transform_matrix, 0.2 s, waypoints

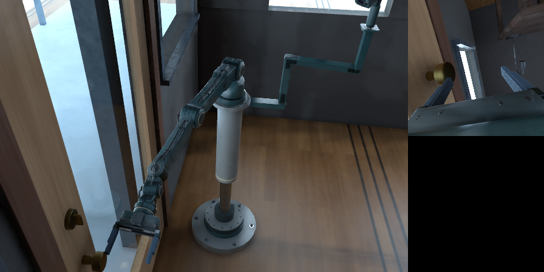R 852 -209 908, 98 -8 -19, 8 100 -2, 110. Camera 1438 91 1819, -78 -11 -62, -15 99 0
matrix: -0.193 0.080 0.978 0.852 -0.007 0.997 -0.083 -0.209 -0.981 -0.023 -0.192 0.908; gripper: 0.110

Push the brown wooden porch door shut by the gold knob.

matrix: -0.194 0.084 0.977 0.852 -0.003 0.996 -0.086 -0.215 -0.981 -0.019 -0.193 0.907
